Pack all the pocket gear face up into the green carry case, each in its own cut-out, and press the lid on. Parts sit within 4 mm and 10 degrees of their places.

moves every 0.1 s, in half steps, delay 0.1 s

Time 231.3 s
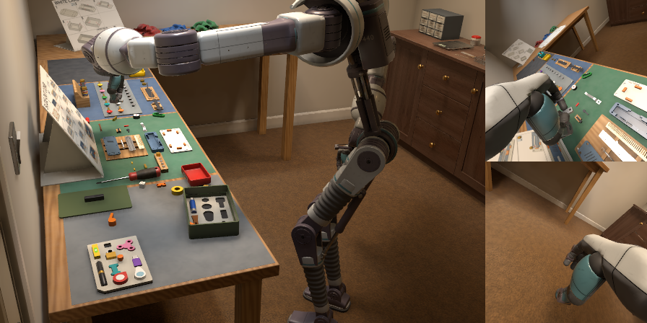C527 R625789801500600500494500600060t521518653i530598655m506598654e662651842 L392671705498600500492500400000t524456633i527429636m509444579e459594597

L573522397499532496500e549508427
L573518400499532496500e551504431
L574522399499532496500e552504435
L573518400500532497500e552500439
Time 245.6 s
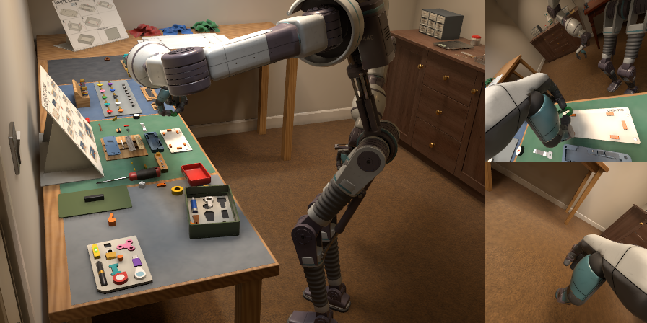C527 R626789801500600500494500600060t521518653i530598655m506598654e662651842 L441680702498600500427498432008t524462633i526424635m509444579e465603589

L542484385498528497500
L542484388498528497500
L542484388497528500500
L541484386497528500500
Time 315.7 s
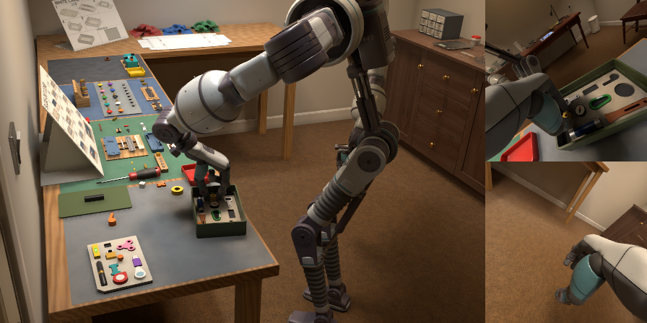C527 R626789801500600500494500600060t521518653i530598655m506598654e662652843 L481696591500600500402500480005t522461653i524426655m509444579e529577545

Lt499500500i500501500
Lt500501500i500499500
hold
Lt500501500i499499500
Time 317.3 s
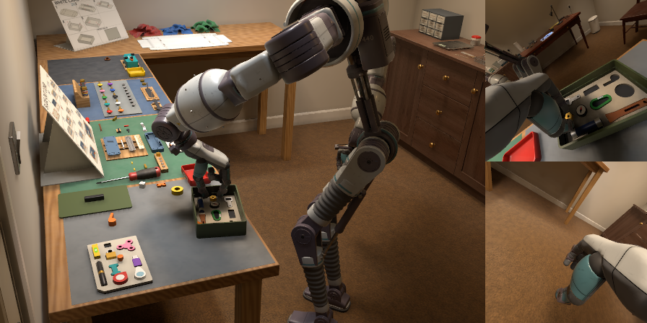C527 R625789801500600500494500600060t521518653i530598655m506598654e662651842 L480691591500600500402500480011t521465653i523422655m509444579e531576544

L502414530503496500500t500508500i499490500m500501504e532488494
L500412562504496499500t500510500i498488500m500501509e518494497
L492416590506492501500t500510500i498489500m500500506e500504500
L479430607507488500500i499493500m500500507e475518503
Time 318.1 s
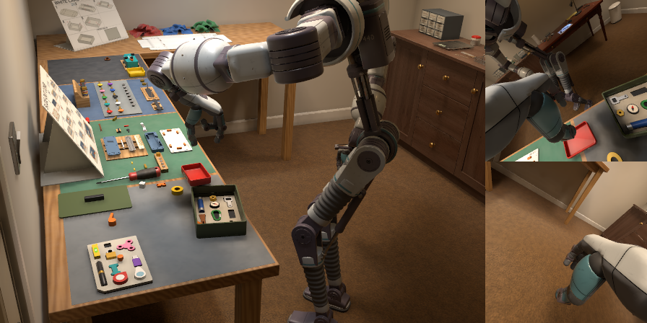C527 R626789801500600500494500600060t521518653i530598655m506598654e662651842 L471664626497600506407500462032t521479653i521405655m509446592e524581546

L414500603508468504500
L408510597508466504500
L405516594508466504500
L404518592506466505500
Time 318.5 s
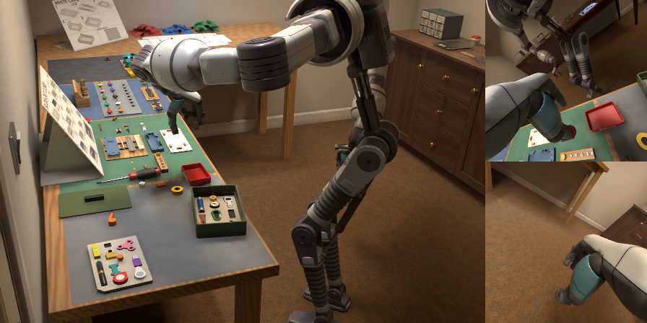C527 R626789801500600500494500600060t521518653i530598655m506598654e662651842 L453665646494599509419500442033t521479653i521405655m509446592e507588553

L404520592505466506500
L402520594505464506500
L402520594505464506500
L404520592505466506500e434528548
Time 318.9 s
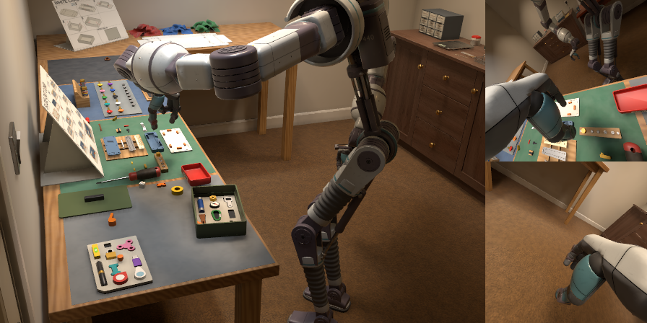C527 R626789801500600500494500600060t521518653i530598655m506598654e662651842 L433669664489599509435500424033t521479653i521405655m509446592e492596562

L404520592505466506500
L402518594506466508500
L404518592503466508500
L404520592503464508500
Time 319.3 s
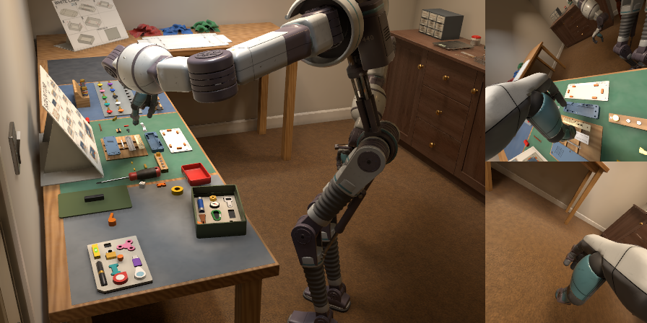C527 R625789801500600500494500600060t521518653i530598655m506598654e662652843 L413672683484598508455500411033t521479653i521405655m509446592e478602574

L404520595503464508500e441522568
L405520594503466510500e441518572
L405518594503466510500e444516576
L405520594501466509500e446520582
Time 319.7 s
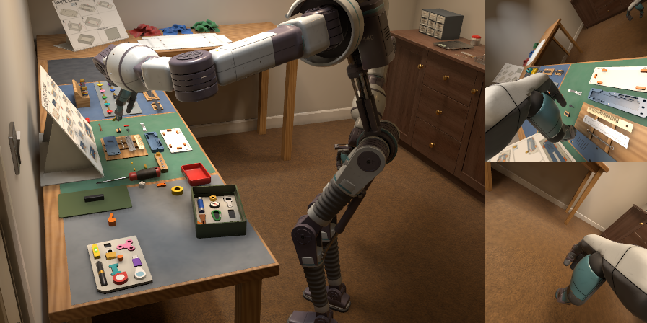C527 R625789801500600500494500600060t521518653i530598655m506598654e662651842 L395675700479598505475500403033t521479653i521405655m509446592e468605586

L404520595501464509500e446518589
L402520594501464509500e448514595
L404520595500466510500e450512601
L405518594500466510500e452510607
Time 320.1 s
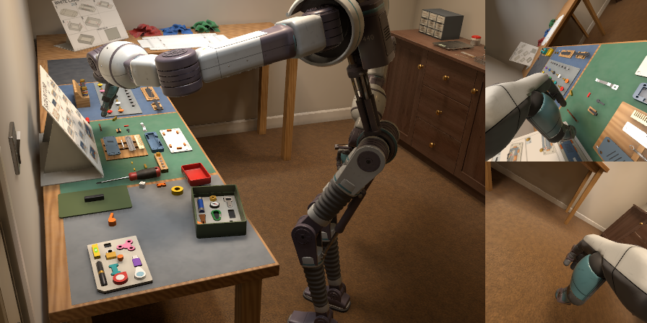C527 R625789801500600500494500600060t521518653i530598655m506598654e662651842 L373680720474597499503500400033t521479653i521405655m509446592e454609609

L407520593500466510500e457510611
L415518584500470510500e465508608
L429524572499476508500e474510600
L449528549499486506500e485512575
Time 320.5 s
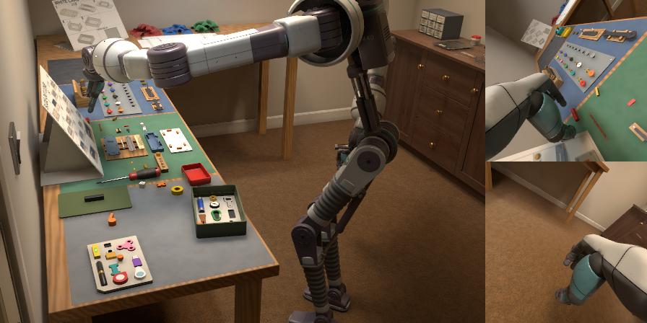C527 R625789801500600500494500600060t521518653i530598655m506598654e662651842 L355684737472596493524499403033t521479653i521405655m509446592e446611632

L468526531501492504500
L485522513
L495512506
hold
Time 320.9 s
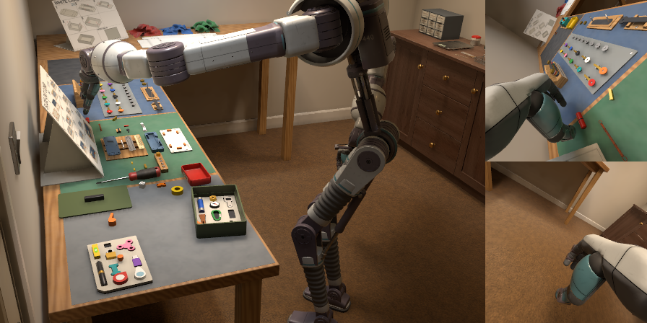C527 R625789801500600500494500600060t521518653i530598655m506598654e662651842 L351688741471595492528500404033t521479653i521405655m509446593e445613639

hold
hold
hold
L508518494498502501500
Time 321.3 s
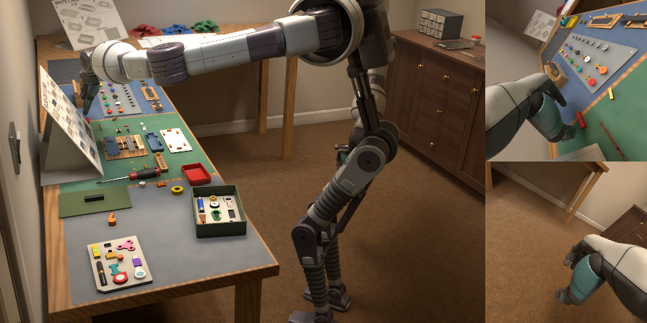C527 R626789801500600500494500600060t521518653i530598655m506598654e662651842 L351688742471595492527500404033t521479653i521405655m509446593e445613639

L512536489
L510546490500502500500
L504540495
L502532499
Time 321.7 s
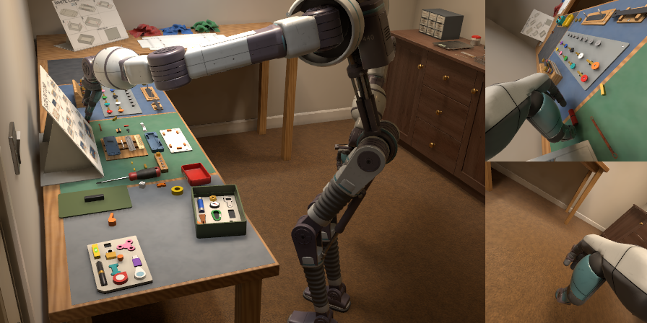C527 R626789801500600500494500600060t521518653i530598655m506598654e662651842 L353696740470595492526500403033t521479653i521405655m509446593e446617638

L502522499
L501510502
hold
L500504500
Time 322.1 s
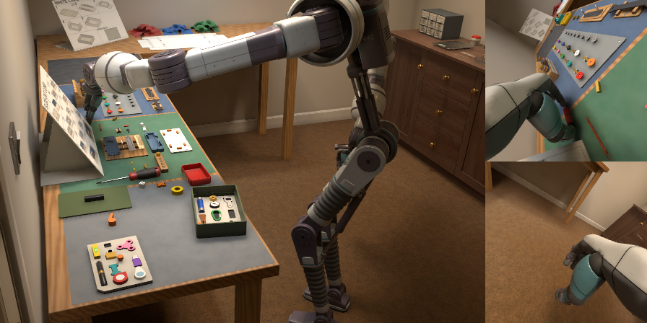C527 R626789801500600500494500600060t521518653i530598655m506598654e662651842 L353699740470595492526500403033t521479653i521405655m509446593e447619638

hold
hold
hold
hold
L500502500
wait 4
L500500500
L500496500
L497496500
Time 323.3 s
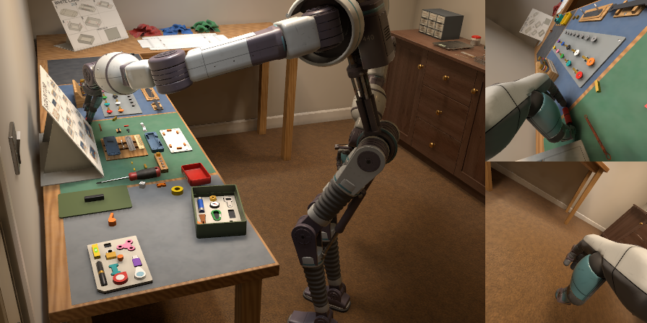C527 R626789801500600500494500600060t521518653i530598655m506598654e662651842 L353699740470595492526500403033t521479653i521405655m509446593e447619638

L494496499
hold
L498502501
hold
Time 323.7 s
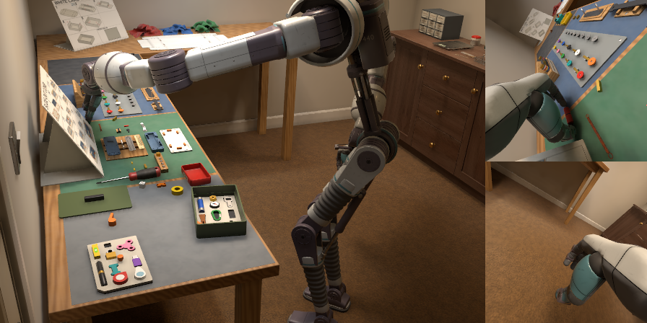C527 R626789801500600500494500600060t521518653i530598655m506598654e662651842 L352699740470595492526500403033t521479653i521405655m509446593e447619639

Lt500496500i500504500
Lt501495500i501505500
Lt500495500i500505500
Lt500495500i501505500
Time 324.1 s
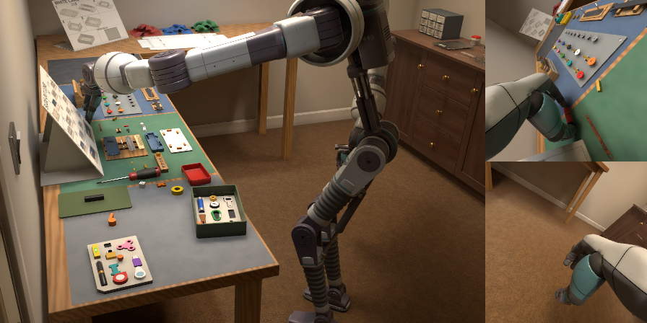C527 R626789801500600500494500600060t521518653i530598655m506598654e662651842 L352699740470595492526500403027t521475653i522409655m509446592e447619639

Lt500496500i501505500
Lt500501500i500501500
Lt500497499i500503499
Lt501493499i501507499m500500497
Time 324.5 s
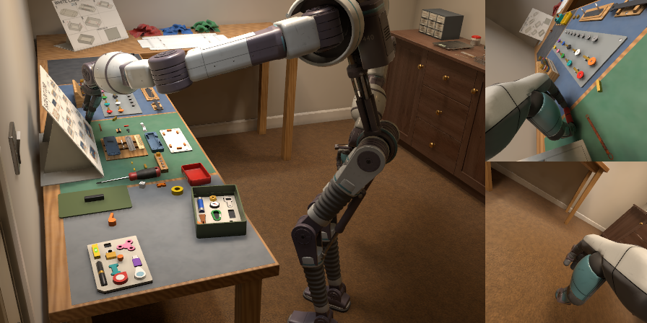C527 R626789801500600500494500600060t521518653i530598655m506598654e662651842 L352699740470595492526500403024t521473654i522411655m509446593e447619639

Lt501490498i501509498m500501496
hold
Lt501490498i501509498m500500496
Lm500500496
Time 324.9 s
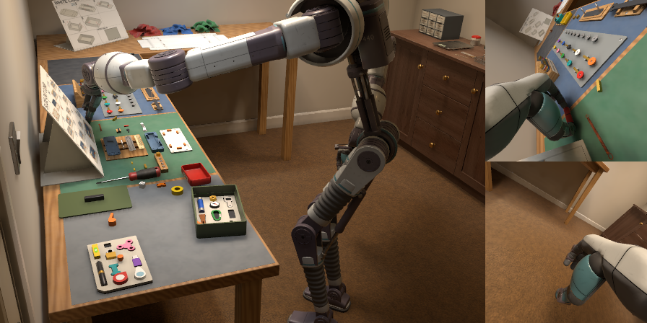C527 R626789801500600500494500600060t521518653i530598655m506598654e662651842 L352699740470595492526500403022t522472653i522413654m509447589e447619639

Li501509499m500500496
Lm500500496
hold
Lm500500496
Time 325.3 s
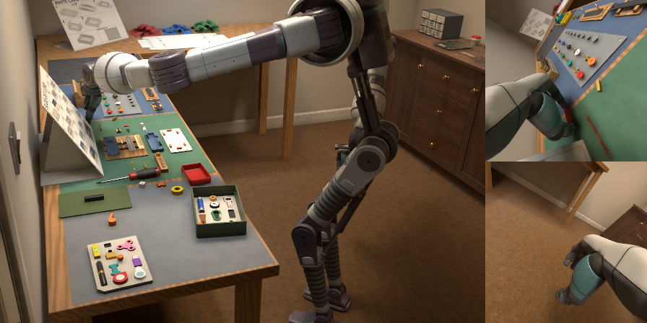C527 R626789801500600500494500600060t521518653i530598655m506598654e662651842 L352699740470595492526500403022t522472653i522412655m509446583e447619639

hold
L500488500
L500466500m500498498e496478491
L506442491500496500500e497464475
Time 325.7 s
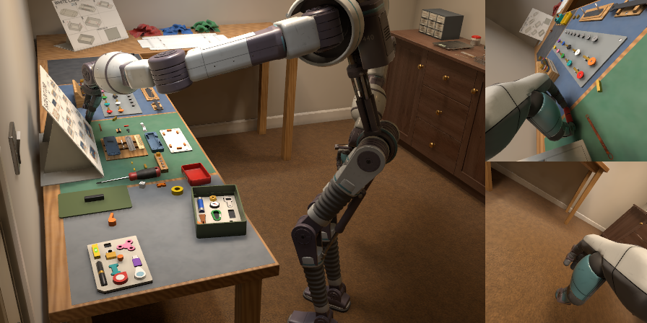C527 R626789801500600500494500600060t521518653i530598655m506598654e662651842 L352698740470595492526500403022t522472653i522412655m509446580e446617638

L515426477500488500500e500454453
L531436450500476500500e513472426
L549466422500460500500e527494401
L561494401502448499500
